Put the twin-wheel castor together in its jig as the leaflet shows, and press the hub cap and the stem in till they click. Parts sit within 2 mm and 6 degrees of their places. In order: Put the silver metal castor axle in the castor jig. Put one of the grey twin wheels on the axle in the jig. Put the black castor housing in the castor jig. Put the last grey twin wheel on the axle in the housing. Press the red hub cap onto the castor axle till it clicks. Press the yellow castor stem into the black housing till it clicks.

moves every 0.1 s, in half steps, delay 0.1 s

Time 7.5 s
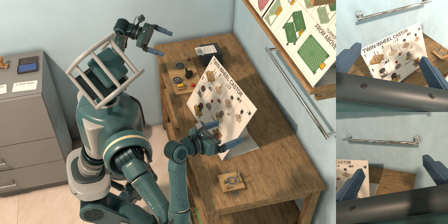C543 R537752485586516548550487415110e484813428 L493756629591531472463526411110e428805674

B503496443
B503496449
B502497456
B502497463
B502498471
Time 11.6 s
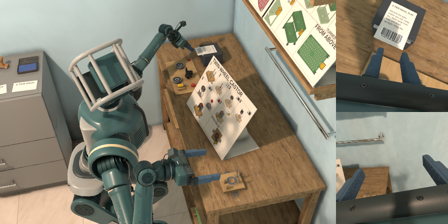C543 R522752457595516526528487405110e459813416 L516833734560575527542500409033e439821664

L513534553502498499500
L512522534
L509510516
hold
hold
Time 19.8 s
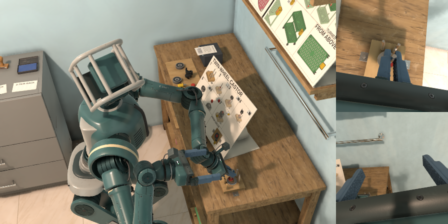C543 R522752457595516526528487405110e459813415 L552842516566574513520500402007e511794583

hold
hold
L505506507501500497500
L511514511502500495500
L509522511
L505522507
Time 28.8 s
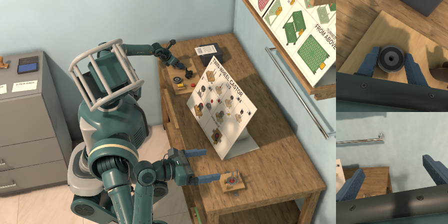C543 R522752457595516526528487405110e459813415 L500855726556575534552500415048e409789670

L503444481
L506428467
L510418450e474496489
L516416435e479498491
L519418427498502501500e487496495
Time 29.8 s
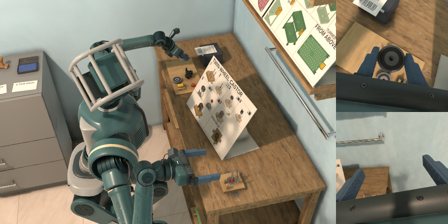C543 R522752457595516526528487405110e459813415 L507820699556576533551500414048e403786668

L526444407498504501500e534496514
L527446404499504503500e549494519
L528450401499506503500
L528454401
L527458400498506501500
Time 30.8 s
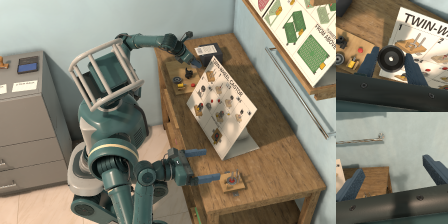C543 R522752457595516526528487405110e459813415 L522796647557577528544500410048e435780675

L531484392500506500500e615472480
L531488392500506500500e613466470
L531494392500508500500e609468461
L531500392500508500500
L532506391500508500500
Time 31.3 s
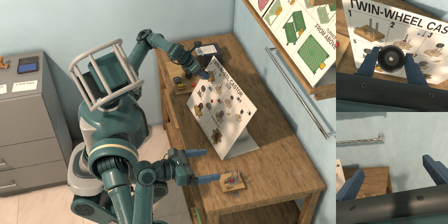C543 R522752457595516526528487405110e459813415 L530792619559577524538500408048e464772669

L532510391500508500500
L532516391499508498500e590484430
L531520394499506498500e578474426
L529526394499506498500e568472424
L530530396500508500500
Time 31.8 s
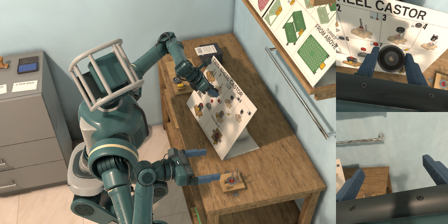C543 R522752457595517526528487405110e459813415 L538795591560577521532500405048e489767651

L530536396500508500500
L531540398499508498500
L529542399499506498500
L530546401499506498500
L529550403499506498500
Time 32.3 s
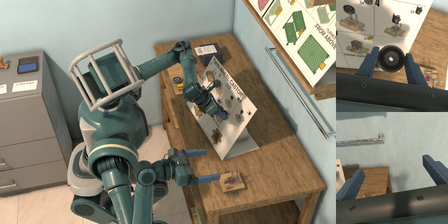C543 R522752457595516526528487405110e459813415 L546804564562576518527500404048e505767629

L530554405499506498500
L529558408499506498500e523524415
L529560408
L528562410499504498500
L526564413
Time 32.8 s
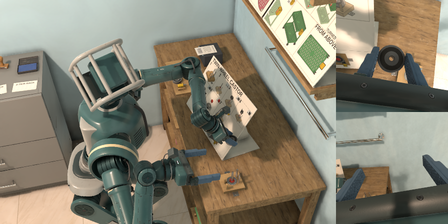C543 R522752457595516526528487405110e459813415 L554819540564576515523501403048e512773606

L527560424
L522550434497502499500
L517538452
L511524469
L505514487500502500500
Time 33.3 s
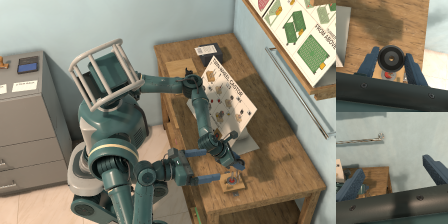C543 R522752457595516526528487405110e459813415 L560833520564575514521500402048e512783585

hold
hold
hold
hold
hold
L486500497
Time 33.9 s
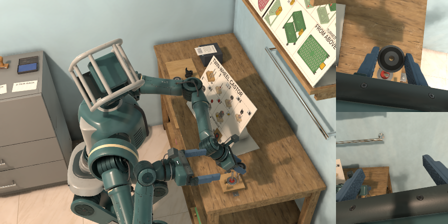C543 R522752457595516526528487405110e459813415 L560834519564575513521500402048e512783585

L472502495
L465504493
L467506494502500499500
L479512496
L490518496
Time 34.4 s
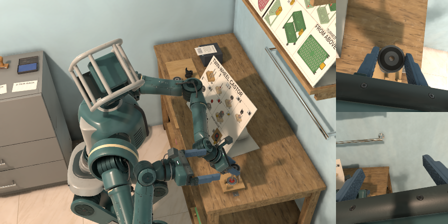C543 R522752457595516526528487405110e459813415 L553836518565575514520500402048e512784584

L497524499
L500528500
L500536500
L500542500
L500546500
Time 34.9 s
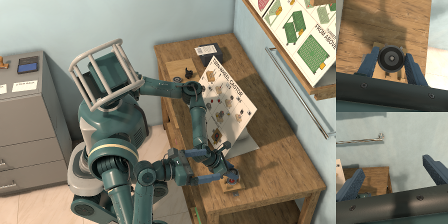C543 R522752457595516526528487405110e459813415 L553843518565575514521500402048e511787584

L500544500
L500534500
L500522500
L500512500
hold
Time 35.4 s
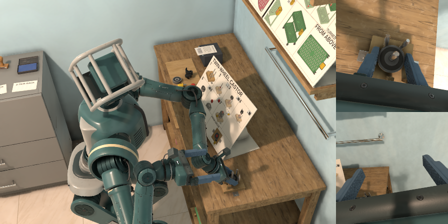C543 R522752457595516526528487405110e459813415 L553851518565575514521500402048e511792583

L500502500500500500500
hold
L500502500500500500514
hold
hold
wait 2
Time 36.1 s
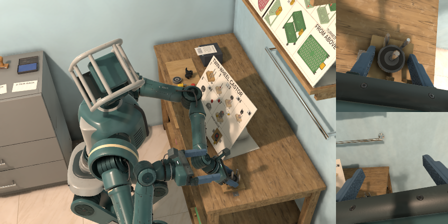C543 R522752457595516526528487405110e459813415 L553852518565575514521500402062e511793583

hold
L500484500
L501464502
L500438506
L497422514
L494412537
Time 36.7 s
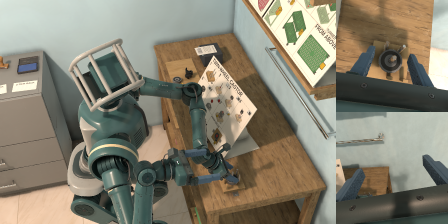C543 R522752457595516526528487405110e459813415 L553842518565575514521500402062e511789584

L491416562e507446569
L492426584e504448583
L492436594501500502500
L490446600
L487454603
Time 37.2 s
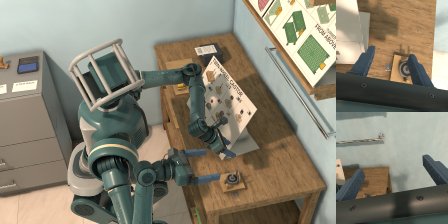C543 R522752457595516526528487405110e459813415 L551823537565575513520500402062e513776602

L486456606501502502500
L486458606
L484460606
L482462607501502502500
L480464608e437484604
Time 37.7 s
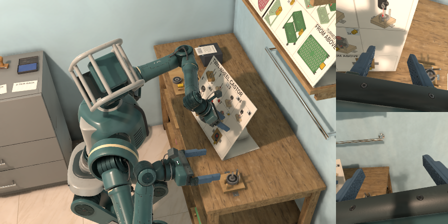C543 R522752457595516526528487405110e459813415 L546812564565575512519500402062e505771629

L480466608
L479466604
L477468605501502502500
L475468606
L473470607
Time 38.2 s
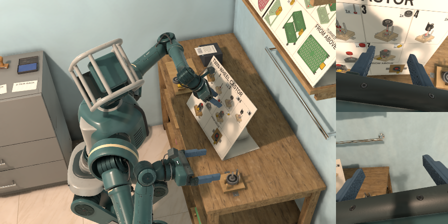C543 R522752457595516526528487405110e459813415 L541803592564576511517500401062e486769655

L471474607500500500500
L471478607500500500503
L469480608
L467482607
L467490607502500499500
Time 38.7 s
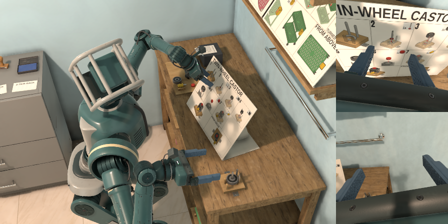C543 R522752457595516526528487405110e459813415 L532796622564576511516500401065e452776673

L467496607
L467504607
Re500498500 L465512608499500498500e395534498
L467524607
L470532604
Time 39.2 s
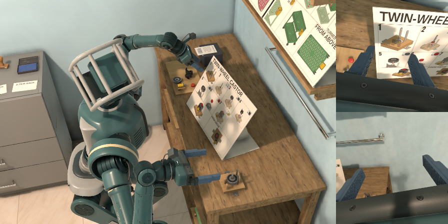C543 R522752457595516526528487405110e459813415 L523798650565575510516500401065e424784674

L471544601502498499500
L473550596
L476560593501498497500e441520479
L480564591e451518481
L482572588501498497500e468512485
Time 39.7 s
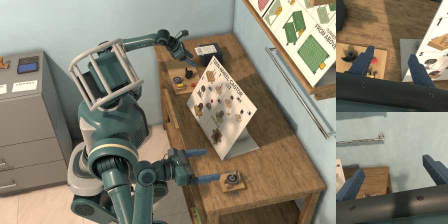C543 R522752457595516526528487405110e459813416 L516810673566575511517500401065e409788670

L485576582e478508490
L488580579e489506494
L490580576499498498500e492504497
L491578567e503502501
L494568557e508504503
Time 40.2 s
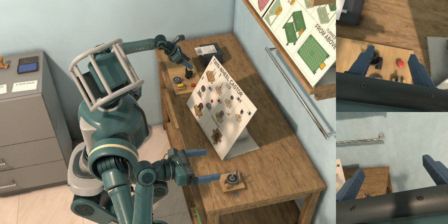C543 R522752457595516526528487405110e459813415 L513831694566574512518500402065e404790668

L497548540502498499500e508502503
L498532527e508502503
L498516512e503502501
Le500500500
hold
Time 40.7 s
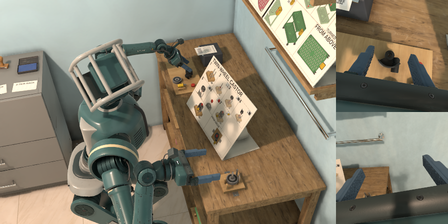C543 R522752457595516526528487405110e459813415 L512840702566574513518501402065e405791668

hold
L502514499501498502500
L502528499503496501500
L500540500
L499546498e504508500
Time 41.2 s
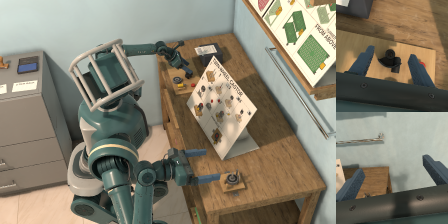C543 R522752457595516526528487405110e459813415 L512845701566574515520502402065e406790669

L500540500
L500528500
L500514500
L500504500
hold
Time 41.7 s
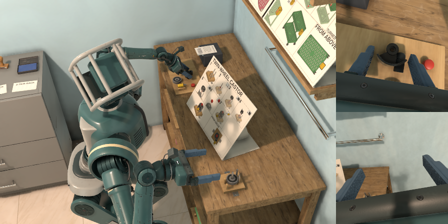C543 R522752457595516526528487405110e459813416 L512851701566574515520502402065e407791669

L500500500500500500460
L500500500500500500460
L500500500500500500460
L500500500500500500460
L500500500500500500490
L500500500500500500490
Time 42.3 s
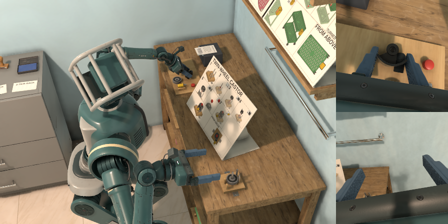C543 R522752457595516526528487405110e459813416 L512851701566574515520502402051e407791669

L500500500500500500490
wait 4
L500484500
L499464498
L501438491
L499422481e484498494
L501410465e484498494
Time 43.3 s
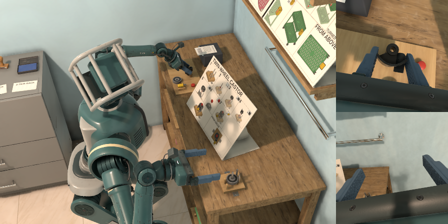C543 R522752457595516526528487405110e459813416 L512842700566574515520502402051e406791669

L505404450e490498496
L508408436e497496499
L509412429e505496502
L511418424499502503500e514494507
L515422418e527494513
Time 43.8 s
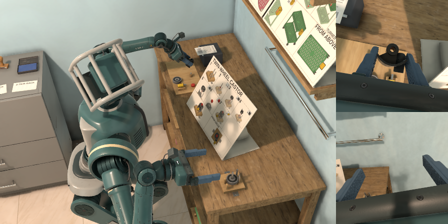C543 R522752457595516526528487405110e459813415 L514817683566574515520502402051e404790668

L518430412
L518436408499500503500
L519440405
L522446402499502503500
L524454401499502503500
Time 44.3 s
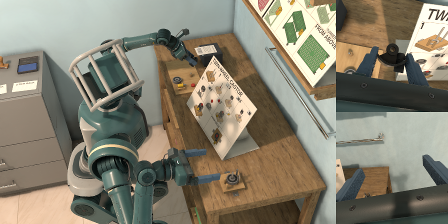C543 R522752457595516526528487405110e459812415 L518801662564575515520502402051e413787672

L525460399
L526468396499500503500
L527474393
L531480392
L531486392499502503500e617460484
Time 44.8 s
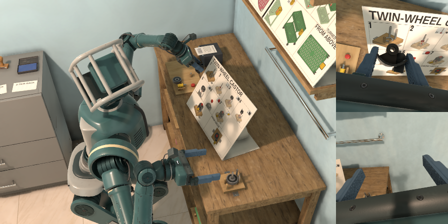C543 R522752457595516526528487405110e459813415 L525792635563576514520501402051e437780675

L530494390e615456474
L531500392e613458464
L531510392498500501500e614464450
L533516393
L533520393
